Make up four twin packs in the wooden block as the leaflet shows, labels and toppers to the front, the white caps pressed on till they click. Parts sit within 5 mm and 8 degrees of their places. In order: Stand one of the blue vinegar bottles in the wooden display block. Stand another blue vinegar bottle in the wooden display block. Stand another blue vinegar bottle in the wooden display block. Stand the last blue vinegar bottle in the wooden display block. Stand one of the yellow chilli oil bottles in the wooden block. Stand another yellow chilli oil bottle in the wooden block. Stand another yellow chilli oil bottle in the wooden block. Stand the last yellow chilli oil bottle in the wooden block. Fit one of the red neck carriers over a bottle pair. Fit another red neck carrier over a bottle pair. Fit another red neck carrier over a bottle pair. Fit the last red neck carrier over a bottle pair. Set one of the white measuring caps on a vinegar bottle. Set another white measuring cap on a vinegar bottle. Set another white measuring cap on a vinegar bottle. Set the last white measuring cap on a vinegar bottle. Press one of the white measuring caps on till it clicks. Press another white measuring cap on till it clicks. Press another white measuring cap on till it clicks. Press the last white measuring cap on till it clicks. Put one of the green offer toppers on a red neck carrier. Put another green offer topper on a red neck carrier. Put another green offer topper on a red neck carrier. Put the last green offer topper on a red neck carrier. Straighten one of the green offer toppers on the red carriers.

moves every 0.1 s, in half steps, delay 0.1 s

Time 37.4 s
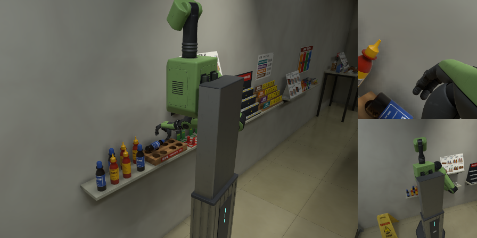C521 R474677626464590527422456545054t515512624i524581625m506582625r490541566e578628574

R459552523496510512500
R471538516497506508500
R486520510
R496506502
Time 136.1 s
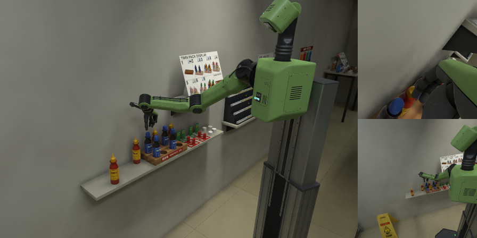C521 R453655615491600503536500593040t515519625i523574626m507574625r490540566e526609590

B524501516
R514494507
hold
hold
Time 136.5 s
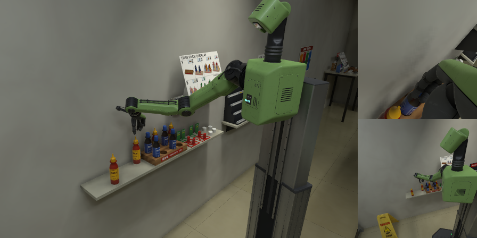C521 R441655605491600503532500595040t515519625i523574626m507574625r490540566e512610581

R498500500
hold
hold
hold
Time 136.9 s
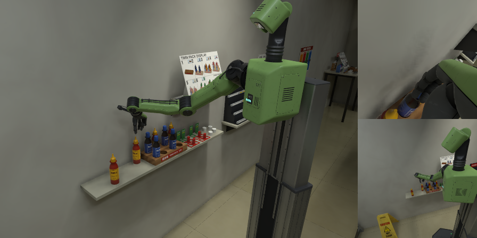C521 R442655605491600503532500595040t515519625i523574626m507574625r490540566e513610582

hold
hold
hold
R496518502498504502500
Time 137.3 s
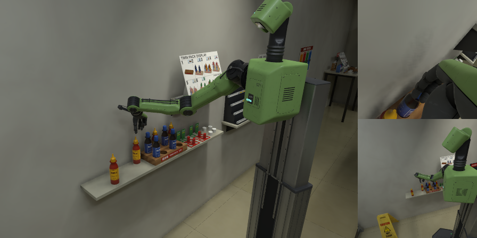C521 R442655606491600503532500595040t515519625i523574626m507574625r490540566e513610582

R496536506498506504500
R493548509496508506500
R491550513495508508500
R487542511497506510500
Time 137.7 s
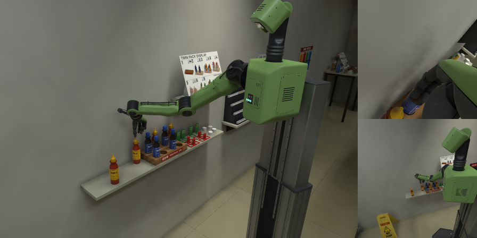C521 R441663607488599501536503593040t515519625i523574626m507574625r490540566e512610580

R487528507499504512500
R492512505
hold
hold
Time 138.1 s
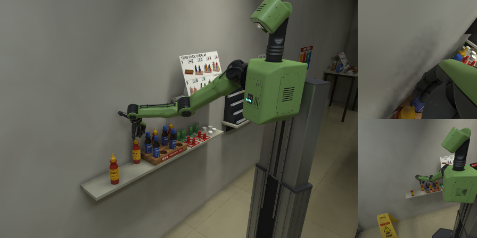C521 R438668609482598501538506592040t515519625i523574626m507574625r490540566e511610578

hold
hold
hold
R502500500
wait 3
R496516500498500502500t500506500i500494500m500495501
R494530501496500504500
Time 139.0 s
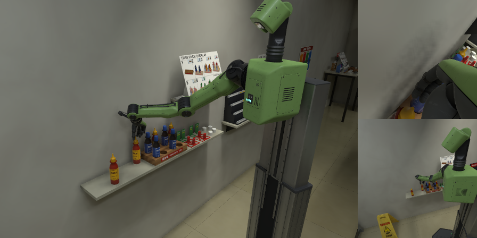C521 R438668609482598501538506592040t515519625i523574626m507574625r490540566e511610579

R494532499i500493500m500495500
R496524500496500502500t500505500i500493500m500494500
Rt500505500i500493500m500494500
Ri500493500m500494500
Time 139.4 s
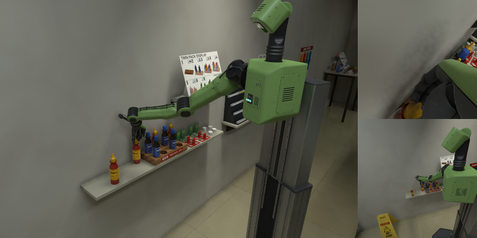C521 R437674609481598498538509592027t515525625i523567626m507568626r490540566e509609576

R500500498i500498499m500494499
Rt500503499i500496499m500498499
Rt501510497i499494498m499496498r500500499
Rt502516495i499492497m499494497r500500497
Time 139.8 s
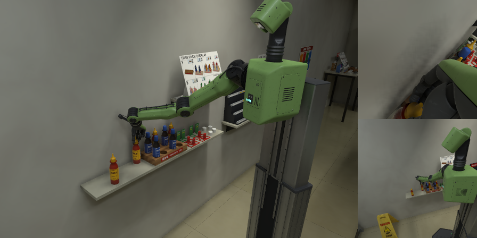C521 R437674609481598498538510592022t515526625i524563626m507563626r490540566e509609576

Rt501513497i499493498m499495498
R500498498m500495498r500500497
R501486490r500500497
R502472478502500498500
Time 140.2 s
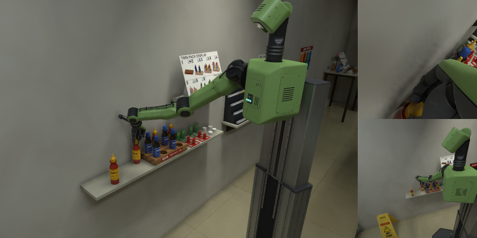C521 R437674609481598498538510592020t515528624i524562626m506563625r490540563e509609576

R506464456502492496500r500500497
R511462435501484494500
R516464423502474494500t501513497i499492498m500494498r500501497
R520462423502468498500t502515496
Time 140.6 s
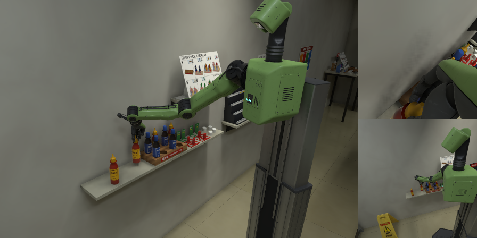C521 R438668601484599498533507594020t515528624i524562626m506563625r490540559e512613577

R526464426502464498500t502516495i498491497m500493497r500501498
R528464428502462500500r500501498
R528466432500462500500
R530468434500462500500r500501499
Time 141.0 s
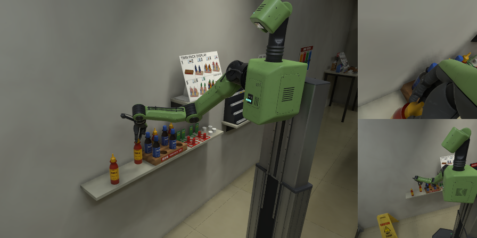C521 R444661585485599496509505599019t515529624i524562626m507563625r490541557e521619579

R529470438500462500500
R531470440500462500500
R533470443500462500500
R535472443500462502500
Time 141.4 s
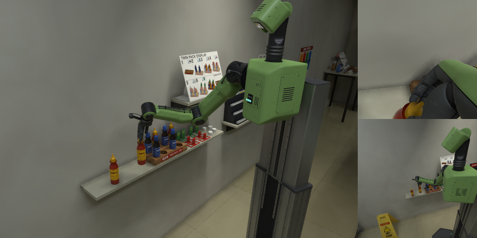C521 R450654573486599493482504598019t515529624i524562626m507563625r490542556e528623581

R537474445500462502500
R537474445500462502500
R537472445500462502500
R537472443500462502500
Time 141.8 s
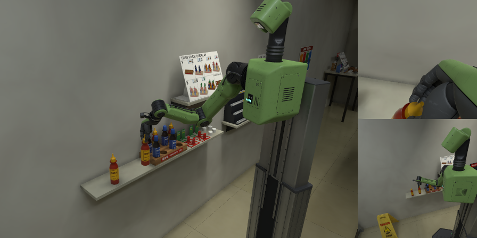C521 R458649561487599491456503590019t515529624i524562626m507563625r490542556e534626582

R539474445500464502500
R537476447500466502500
R530480454500472502500
R523486466500478502500
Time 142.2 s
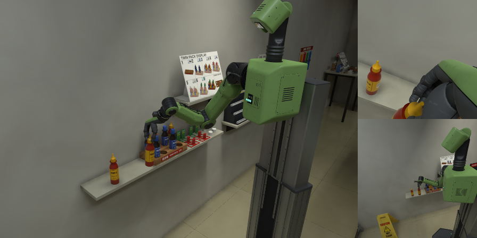C521 R466643550488599488434501575019t515529624i524562626m507563625r490542556e539629581

R514492479500488500500
hold
hold
hold
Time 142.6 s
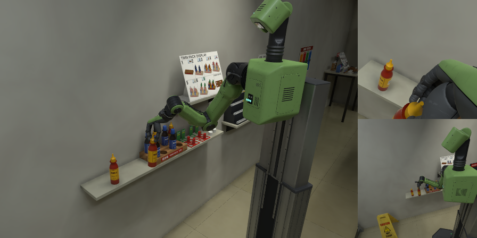C521 R469641546489598486426501567019t515529624i524562626m507563625r490542556e540630580

R500500500500500500500
B500500494
B501500485
B502500472
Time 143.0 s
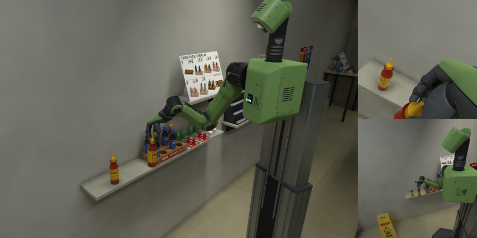C521 R469642546489598486426501568019t515529624i524562626m507563625r490542556e540630580

B502500461
B503500450
R502498502 B504500442
B505500434
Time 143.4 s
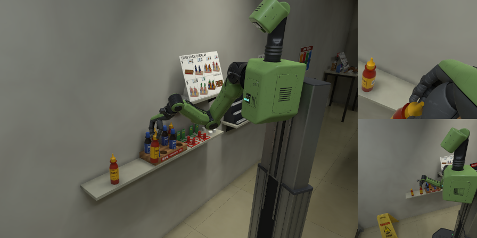C521 R472642559488599488434501575019t515529624i524562626m507563625r490542556e547630586

R502498500 B505500427
B505500421
B505500418
B506500416
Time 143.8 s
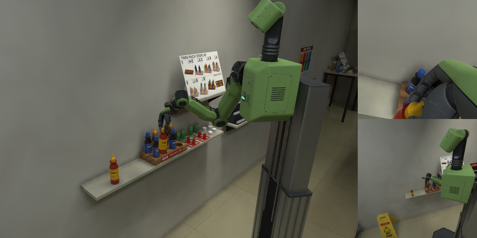C521 R482642584486599491450501587019t515529624i524562626m507563625r490542556e561630595

B506500416
B506500416
B506500419
B506500424
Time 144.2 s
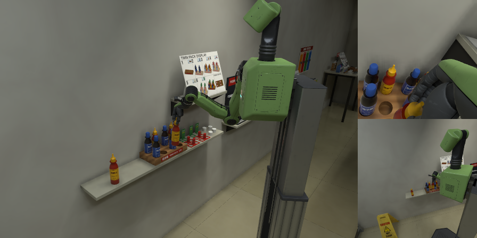C521 R501642610484599494472501596019t515529624i524562626m507563625r490542556e579630602

B505500430
B505500438
B504500448
B504500458
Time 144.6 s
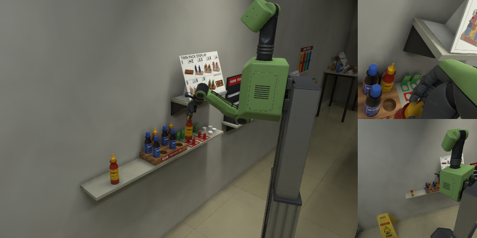C521 R521642628483598497492501600019t515529624i524562626m507563625r490542556e596630605

R499498498 B503500469
B502500481
hold
R499498499
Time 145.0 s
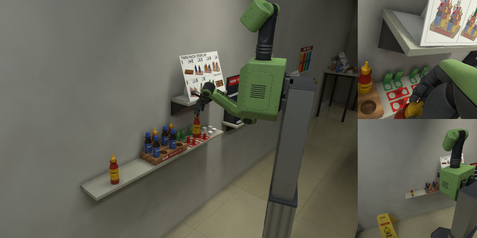C521 R531642636483598499502501600019t515529624i524562626m507563625r490542556e604630605

hold
hold
hold
hold
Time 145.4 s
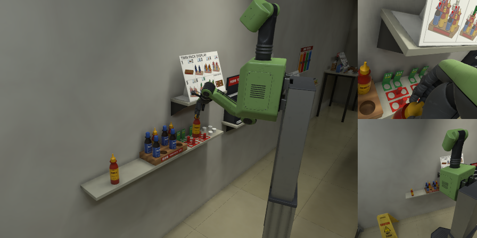C521 R531641636483598499502501600019t515529624i524562626m507563625r490542556e604630605

hold
R482506493496492498500
R461514485493482498500
R441522479492474497500
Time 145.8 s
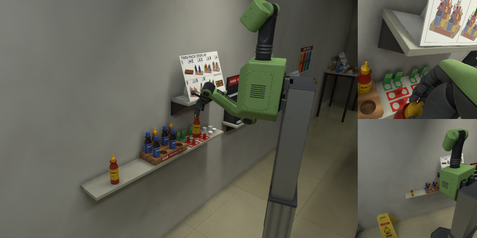C521 R530642635483599498500502600019t515529624i524562626m507563625r490542556e602631604

R431524477493468498500
R427526476496462498500
R424526476497460500500
R419528476499462501500
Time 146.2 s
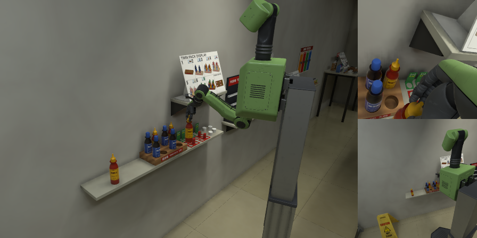C521 R516647631487599490478507597019t515529624i524562626m507563625r490542556e592635597

R413530475499462501500
R406532477500462503500
R399532481501464501500
R398530489501468501500
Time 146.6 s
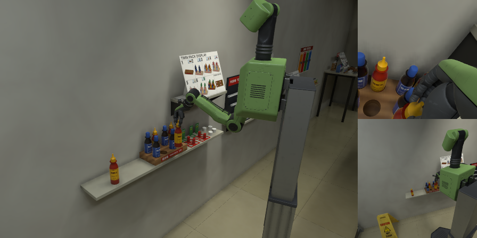C521 R499654626490598485452508587019t515529624i524562626m507563625r490542556e579636589

R408526497503474503500
R435524499503484503500
R463522499500494503500
R486512500
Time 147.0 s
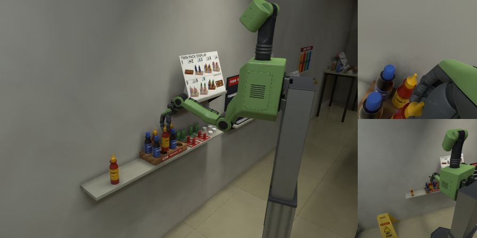C521 R480660624493599485436507576019t515529624i524562626m507563625r490542556e566633586

hold
R501498499500500500500
hold
R500500500
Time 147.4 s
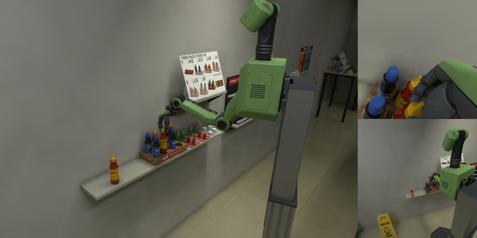C521 R478662624492598484436507576019t515529624i524562626m507563625r490542556e564632586

R501510501i499490497m500494498r499501500
R504520502
R503528500
R499530501
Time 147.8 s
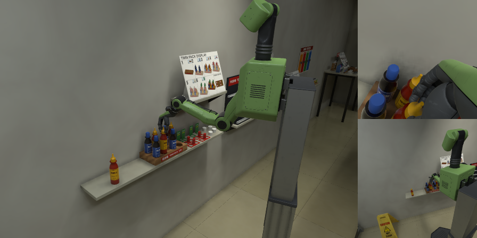C521 R479664624492598484436507576019t515529624i524562626m507564625r489543556e565633586

R497528500
R499526499499498499500
R499516499
R499504499500500500500
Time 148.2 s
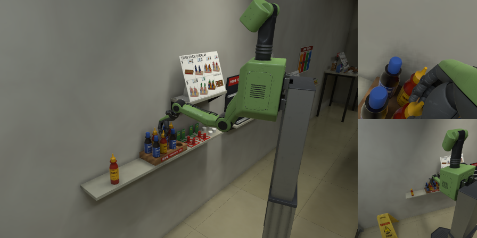C521 R478671624493598484435508576019t515529624i524562626m507564625r489543556e565633585

hold
hold
R500502500t502512497i498492497m499495498
Rt500504499i499497499m500498499
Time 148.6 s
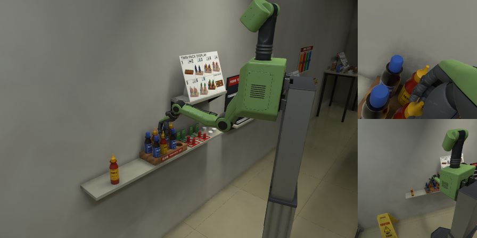C521 R478671624493598484435508576019t515529624i524562626m507564625r489543556e565633585

Rt500499500i500501500m500501500
Rt500498500i500502500m500503500
Rt500497500i500504500m500504500
R500498500t500496500i500504500m500505500
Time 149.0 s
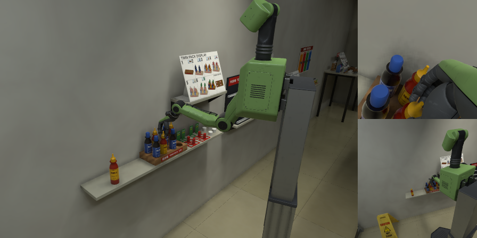C521 R478671624493598484435508576024t515526624i524564626m507565625r489543556e565633585

R500476500t500491500i500512500m500509500r500498504
R506452503501502499500t500494500i500509500m500507500r500499505
R532446519503508494500r501499505
R561456535502516490500r501499506
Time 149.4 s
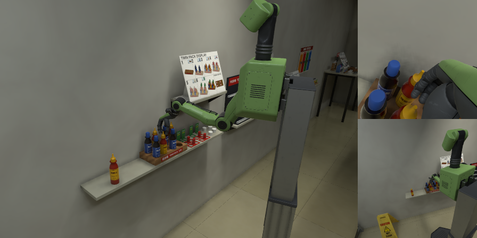C521 R479665625493599484436508576040t515519624i524574626m507574625r489542560e565633585

R587470539500526486500i499500500
R598478533497532486500r500499504
R598488525495536486500
R592494518495536486500
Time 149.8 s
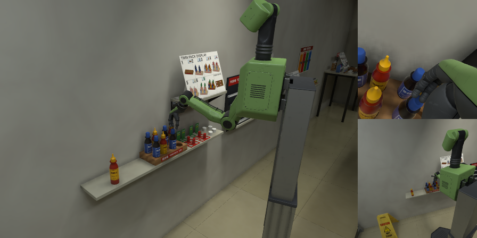C521 R498659632499599485453513587041t515519624i523575626m507575625r490541565e573633592

R585500513495536486500
R580500512496536487500
R579502510497536489500
R572502509497536489500
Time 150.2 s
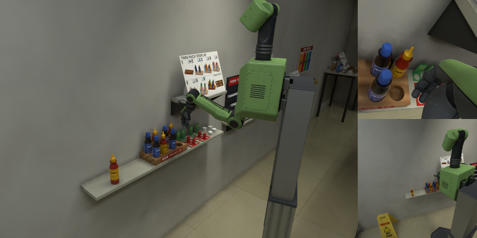C521 R515659635503598481479519596041t515519624i523575626m507575625r490541566e583634597

R558502506499530490500
R541502505499522493500
R523502503
R508500503500504497500
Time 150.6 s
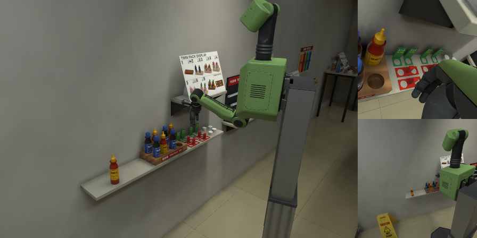C521 R526659636505598479499521598041t515519624i523575626m507575625r490541566e590633600

R501500501
hold
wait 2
B500500502
B501500507
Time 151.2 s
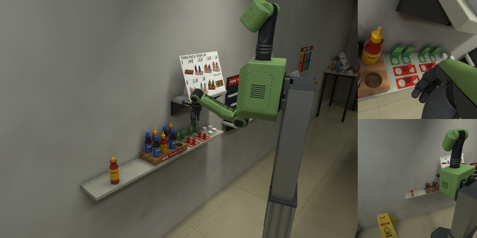C521 R527659636505598479500521598041t515519624i523575626m507575625r490541566e591633600

B501500516
B502500525
B502500534
B503500541
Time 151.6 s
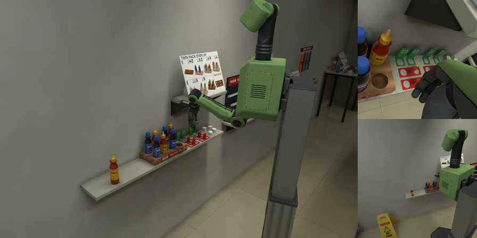C521 R521659633506598480496521598041t515519624i523575626m507575625r490541566e587633600

R499500498500498500500 B504500548
B505500555
B505500561
R497498499 B505500568
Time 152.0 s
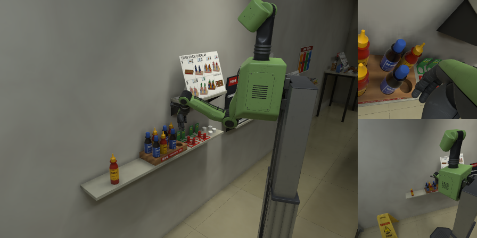C521 R504659623509598481482521596041t515519624i523575626m507575625r490541566e574633598

R499498498 B505500573
B506500577
R501500497 B506501580
R499500498 B506501583
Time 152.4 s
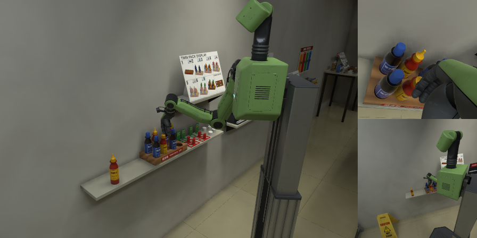C521 R481659602513598483462521590041t515519624i523575626m507575625r490541566e554633592

B506501585
B507501586
B507501585
B506501584
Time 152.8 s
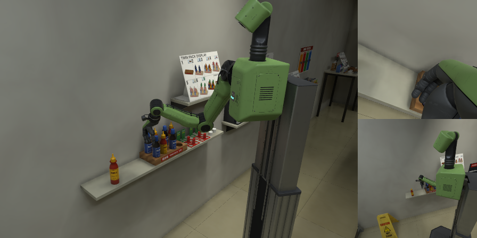C521 R461659572517598486441521578041t515519624i523575626m507575625r490541566e534633581

B506501583
B506501581
B506501578
B506501573
